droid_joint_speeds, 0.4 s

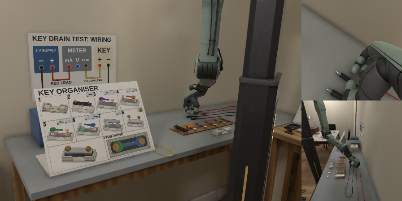R joints 76 3 79 23 -58 -46, 272 -431 818, -7 4 -100, 79 -60 -8, 9, tips 22 36 129, 23 76 131, 8 53 90, -13 49 79. Torso joints 828. Base. Camera -212 1064 1265, 43 -87 -23, -89 -45 3

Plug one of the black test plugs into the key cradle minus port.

[-0.01, 0.01, -0.13, 0.02, 0.12, -0.04, 0.91, 0.000, 0.000, 0.000, 0.000, 0.000, 0.000, 0.000, 0.000, 0.000, 0.000, 0.000, 0.000, 0.000, 0.000, 0.000, 0.000]
